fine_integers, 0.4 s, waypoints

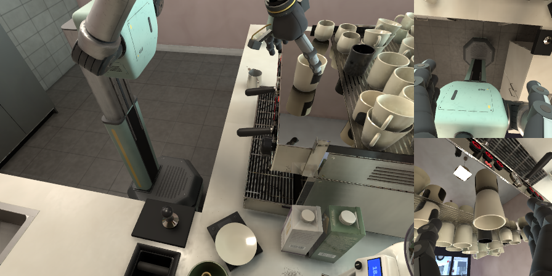R 688 -260 518, 36 30 -88, -65 76 -1, 124, tips 0 -72 145, 23 70 147, 0 70 147, -23 70 147. L 333 -48 635, 0 0 -100, 0 -100 0, 126, tips 0 76 145, 23 -74 147, 0 -74 147, -23 -74 147. Camera 614 -862 844, -19 65 -74, 97 23 -5
68791,-25984,51760,-9201,25057,2220,12436,0,-7174,14489,2303,7022,14667,0,7031,14678,-2303,7012,14677,33335,-4766,63482,-31395,9,24,12610,0,7574,14486,2303,-7408,14653,0,-7408,14653,-2303,-7409,14653

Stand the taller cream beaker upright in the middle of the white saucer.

68772,-24693,52377,-9413,24906,2518,12466,0,-7188,14481,2303,7011,14701,0,6984,14668,-2303,7058,14662,33331,-4773,63484,-31403,12,10,12610,0,7574,14486,2303,-7408,14653,0,-7408,14653,-2303,-7408,14653
